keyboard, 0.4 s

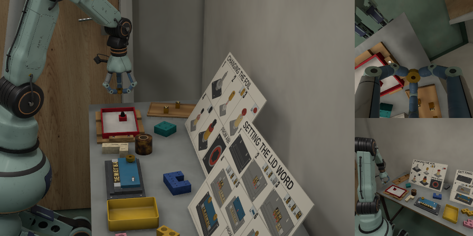R -201 839 2026, 0 100 0, 78 0 62, 23, tips 0 -20 132, 16 10 132, -17 9 131. Base. Camera 901, 1 42 91, 100 -1 0

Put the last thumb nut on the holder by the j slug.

> d14 r28 s93 k1 q13 j1 x15 thumb 0 2 -1 index -1 -1 -1 middle 3 -1 -2
